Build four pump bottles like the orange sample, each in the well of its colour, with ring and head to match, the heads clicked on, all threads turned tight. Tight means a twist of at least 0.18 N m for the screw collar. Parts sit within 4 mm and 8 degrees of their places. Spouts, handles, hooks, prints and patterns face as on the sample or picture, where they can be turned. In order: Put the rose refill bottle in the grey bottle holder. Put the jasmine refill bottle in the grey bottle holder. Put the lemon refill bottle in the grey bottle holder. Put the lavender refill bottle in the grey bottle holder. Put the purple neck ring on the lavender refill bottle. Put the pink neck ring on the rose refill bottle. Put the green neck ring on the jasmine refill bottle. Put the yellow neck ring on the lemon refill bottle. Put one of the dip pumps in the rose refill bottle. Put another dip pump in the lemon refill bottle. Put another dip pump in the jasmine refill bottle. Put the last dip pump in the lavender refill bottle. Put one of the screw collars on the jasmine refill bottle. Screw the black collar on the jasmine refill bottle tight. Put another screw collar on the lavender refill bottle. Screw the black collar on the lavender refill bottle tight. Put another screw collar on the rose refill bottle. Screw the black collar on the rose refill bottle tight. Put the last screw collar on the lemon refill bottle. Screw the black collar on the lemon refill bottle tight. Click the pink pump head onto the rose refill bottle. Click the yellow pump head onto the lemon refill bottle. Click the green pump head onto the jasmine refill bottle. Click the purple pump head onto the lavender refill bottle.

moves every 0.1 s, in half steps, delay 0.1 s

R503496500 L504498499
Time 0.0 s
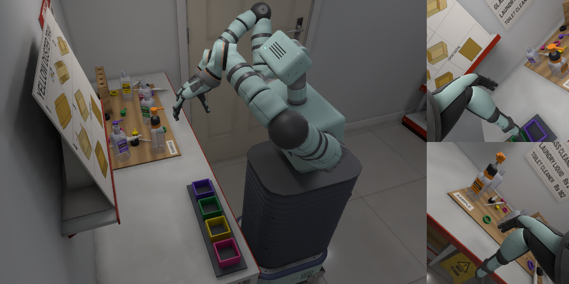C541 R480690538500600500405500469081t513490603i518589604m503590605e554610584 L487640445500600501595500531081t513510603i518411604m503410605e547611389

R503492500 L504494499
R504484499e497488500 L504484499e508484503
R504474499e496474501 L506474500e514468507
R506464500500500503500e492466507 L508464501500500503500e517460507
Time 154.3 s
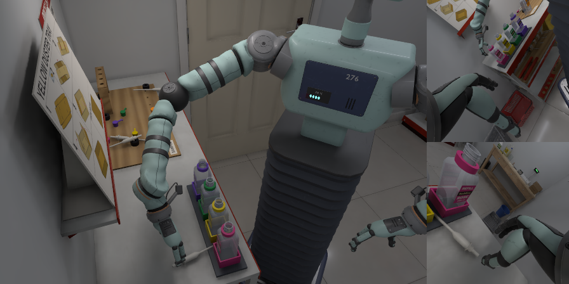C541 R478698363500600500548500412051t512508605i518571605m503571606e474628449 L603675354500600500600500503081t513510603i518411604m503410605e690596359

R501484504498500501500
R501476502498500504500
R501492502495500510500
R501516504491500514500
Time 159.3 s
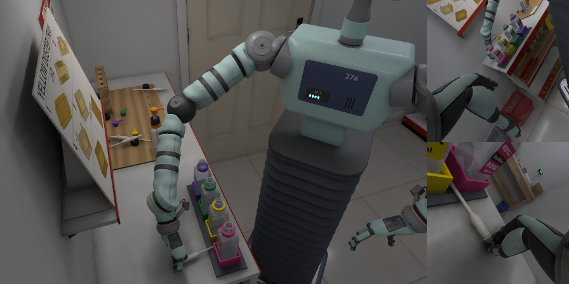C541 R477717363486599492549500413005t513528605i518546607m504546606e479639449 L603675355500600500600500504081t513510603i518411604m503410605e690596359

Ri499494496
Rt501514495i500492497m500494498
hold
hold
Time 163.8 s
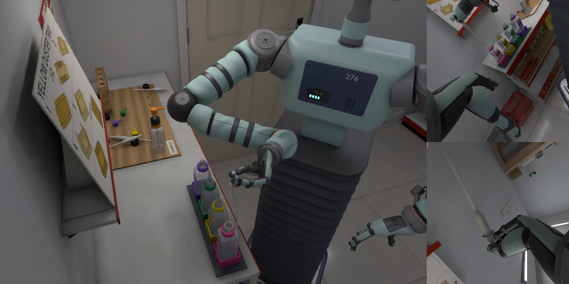C541 R516632370408478467533500406002t514530605i519545606m504545606e482625432 L603675354500600500600500504081t513510603i518411604m503410605e690597359

R497498505
hold
hold
hold
R498504504505500509500
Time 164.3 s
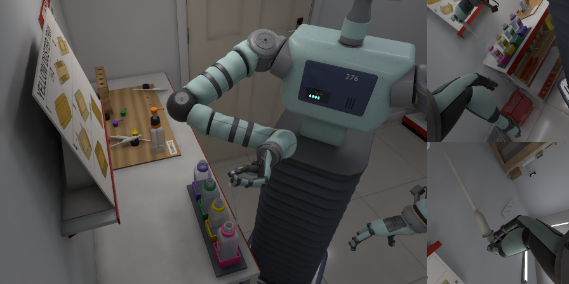C541 R515632371408478467533500406002t514530605i519545606m504545606e482625432 L603675354500600500600500504081t513510603i518411604m503410605e690597359

R498510504510500515500
R498510504509500513500
R498508504506500510500
R498504504
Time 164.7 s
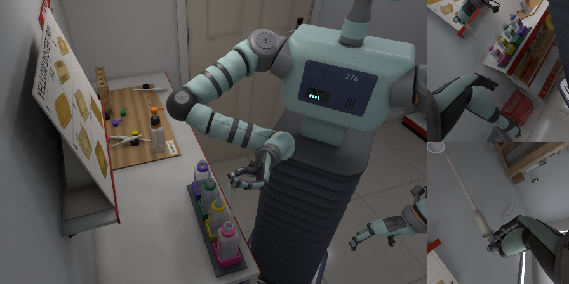C541 R515634371410472466533508406002t514530605i519545606m504545606e482624432 L603675354500600500600500504081t513510603i518411604m503410605e690597359

R500500503501500502500
hold
hold
R498508501
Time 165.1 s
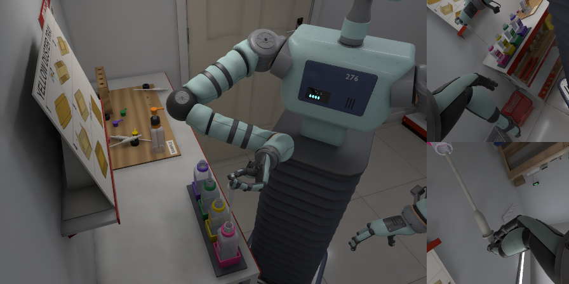C541 R515635371411471465533511406002t514530605i519545606m504545606e482623432 L603675354500600500600500504081t513510603i518411604m503410605e690597359

R496520501
R497528503e506508498
R500534503e509512498
R500548503e510522499
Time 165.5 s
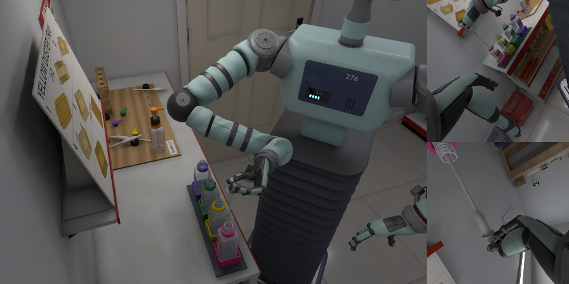C541 R515639371411471465533511406002t514530605i519545606m504545606e482625432 L603675354500600500600500504081t513510603i518411604m503410605e690597359

R500560503e513528499
R500564503e514534501
R498564504e515532502
R500566503e517532501
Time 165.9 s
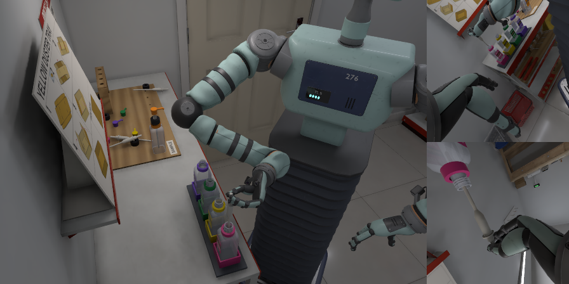C541 R515652371411470466533510406002t514530605i519545606m504545606e485631432 L603675354500600500600500504081t513510603i518411604m503410605e690597359

R500564503e520532501
R500558503t500513496e520528501
R500550503e517524501
R498536504e513518499
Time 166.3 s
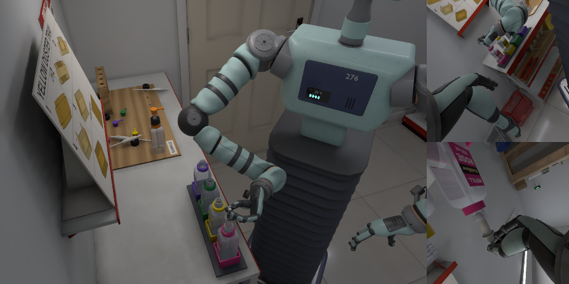C541 R515667370411470466533510406002t514530605i519545606m504545606e489638433 L603675354500600500600500504081t513510603i518411604m503410605e690596359

R500522503
hold
R500500503
hold
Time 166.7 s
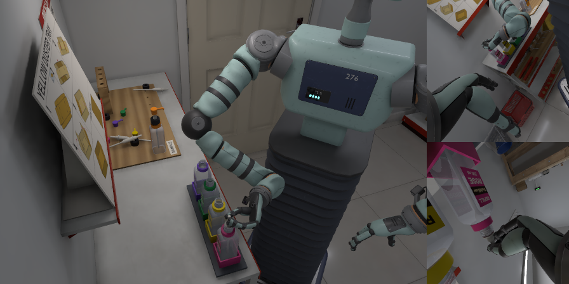C541 R515673371411470466533510406002t514530605i519545605m504545606e491641433 L603675354500600500600500504081t513510603i518411604m503410605e690597359

hold
Rt500510497i499495498m500496498
Rt500503499i500498499m500498499
Rt500499500i500501500m500501500
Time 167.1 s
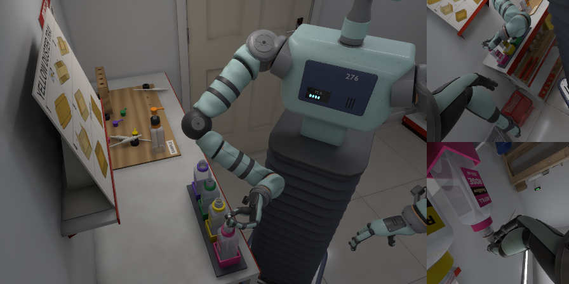C541 R515673371411471465533511406002t514530605i518545606m504545606e491641433 L603675354500600500600500504081t513510603i518411604m503410605e690597359

Rt500499500i500501500m500501500
Rt500498500i500502500m500502500
Rt500498500i500502500m500503500
Rt500495500i500507500m500507500
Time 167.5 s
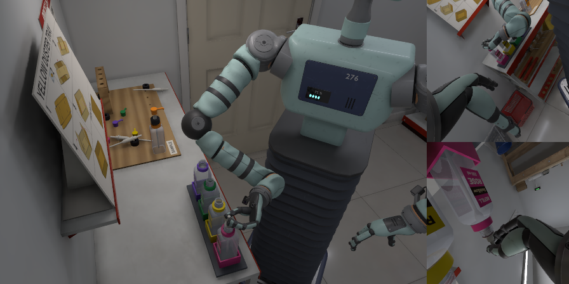C541 R515673371411471465533511406007t514528605i519547606m504547606e491641433 L603675354500600500600500504081t513510603i518411604m503410605e690597359

Ri500507500m500507500
Rt499498500i499506500
hold
hold
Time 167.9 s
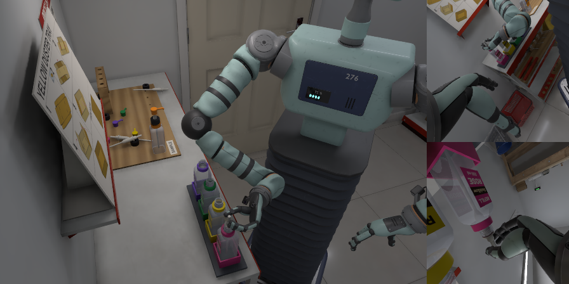C541 R515673371411471465533511406017t514524605i518554606m504554606e491641433 L603675354500600500600500504081t513510603i518411604m503410605e690597359

hold
Rt500500499
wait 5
R500492503502502490500
R500488503505502482500
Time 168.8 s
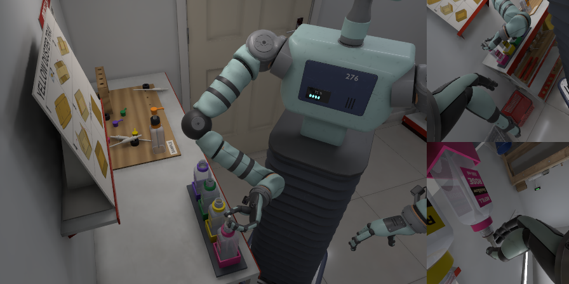C541 R515673371410472466533510406018t513524604i518554606m504554606e491641433 L603675354500600500600500504081t513510603i518411604m503410605e690597359

R500486503507502475500
R500484503509502468500
R500482503512502465500
R500482503511502467500e481474503
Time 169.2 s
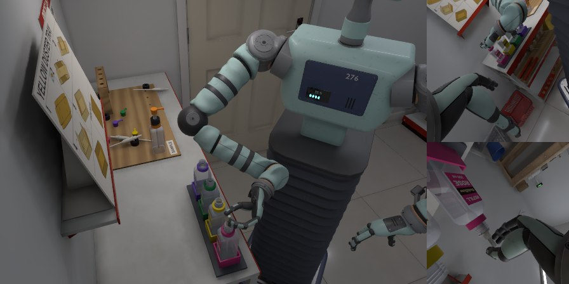C541 R515671371406494466533510406018t513524604i518554606m504554606e488639434 L603675354500600500600500504081t513510603i518411604m503410605e690597359

R498482501509502465500
R498482501511502464500
R497482503511502464500
R497482503509502465500
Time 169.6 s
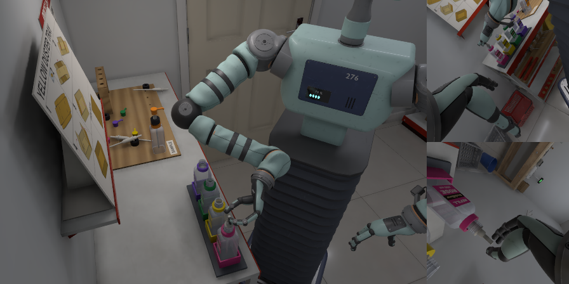C541 R515668371408523468535508407018t513524604i518554606m504554606e484634436 L603675354500600500600500504081t513510603i518411604m503410605e690596359

R498482501511502467500
R498482501511502467500
R497482503511502464500e479464510
R496484501511502464500e478460511
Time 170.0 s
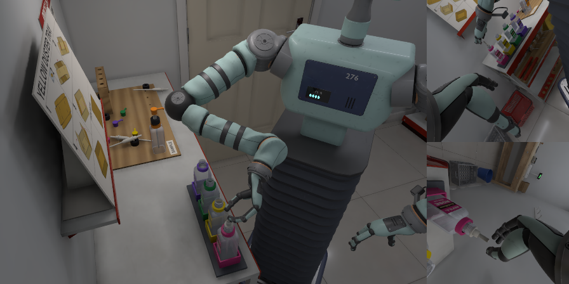C541 R515666371417549472535507407018t513524604i518554606m504554606e480628439 L603675354500600500600500504081t513510603i518411604m503410605e690596359

R497482500509502465500
R497482500509502465500
R496484501511502464500
R496484501512502465500
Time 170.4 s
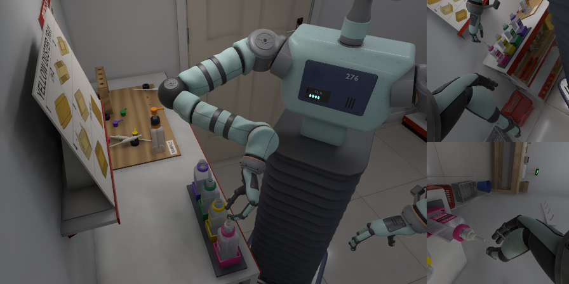C541 R514663370434572478535504406018t513524604i518554606m504554606e475620442 L603675354500600500600500503081t513510603i518411604m503410605e690596359

R496484501512502465500
R494484502511502464500
R496484501509502465500
R496484501509502465500
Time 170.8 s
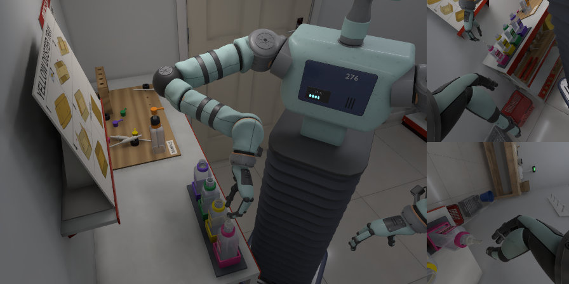C541 R514661371456589486535503406018t513524604i518554606m504554606e471614447 L603675354500600500600500504081t513510603i518411604m503410605e690596359

R496486501511502464500
R496486501511502464500
R494488502511502467500
R494488500511502467500
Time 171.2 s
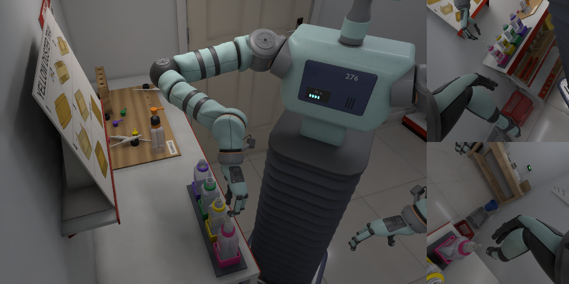C541 R514658370481598495534501406018t513524604i518554606m504554606e469610452 L603675355500600500600500504081t513510603i518411604m503410605e690596359

R496488501509502474500
R498490501505500482500
R498494501504500489500
hold
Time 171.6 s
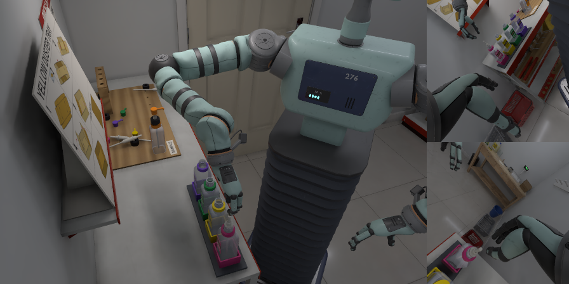C541 R514657370499600500533501406018t513524604i518554606m504554606e468609455 L603675355500600500600500504081t513510603i518411604m503410605e690596359

hold
hold
hold
B498498500
B493493500
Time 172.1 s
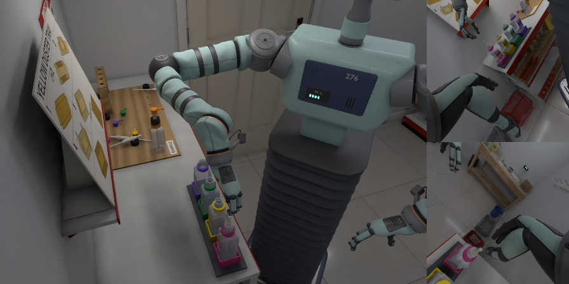C541 R514657370500600501533501406018t513524604i518554606m504554606e468609455 L603675355500600500600500504081t513510603i518411604m503410605e690596359

B486485500
B478476500
B471469500
B465463500
